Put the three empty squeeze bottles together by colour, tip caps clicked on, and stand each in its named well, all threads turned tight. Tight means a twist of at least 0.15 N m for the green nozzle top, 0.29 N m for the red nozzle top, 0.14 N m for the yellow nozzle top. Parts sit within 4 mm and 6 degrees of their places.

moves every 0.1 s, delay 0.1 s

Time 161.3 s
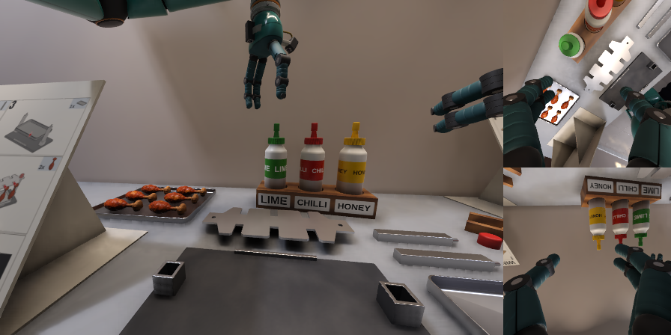C511 R574496304499531595400499500082t500450645i512549647m488549647e616443198 L507483347501600500544499410099t500559645i512442647m488442647e438445329 E537511

hold
hold
hold
hold
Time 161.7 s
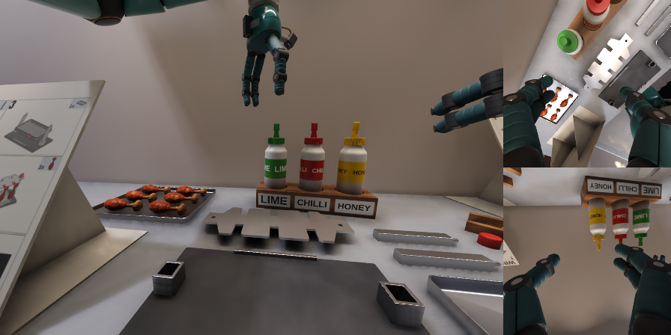C511 R574496304499531595400499500082t500450645i512549647m488549647e616443198 L506482346501600499544499410099t500559645i512442647m488442647e437445329 E537511

hold
hold
L500501500
hold
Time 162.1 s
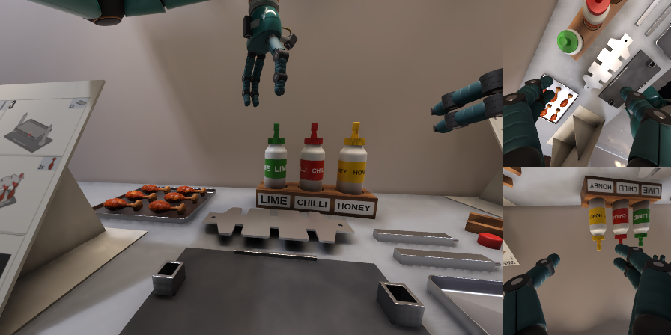C511 R574496304499531595400499500082t500450645i512549647m488549647e616443198 L506482346501600499544499410099t500559645i512442647m488442647e437445329 E537511

hold
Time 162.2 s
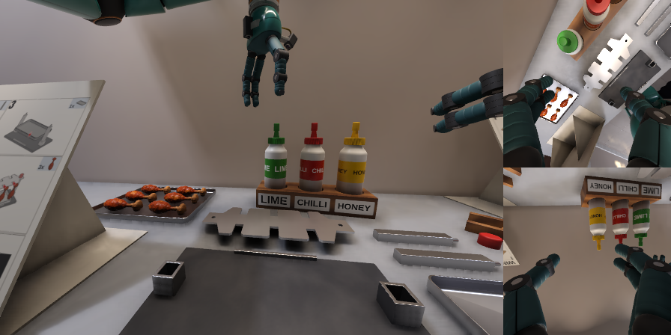C511 R574496304499531595400499500082t500450645i512549647m488549647e616443198 L506482346501600499544499410099t500559645i512442647m488442647e437445329 E537511

hold
hold
hold
hold
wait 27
done
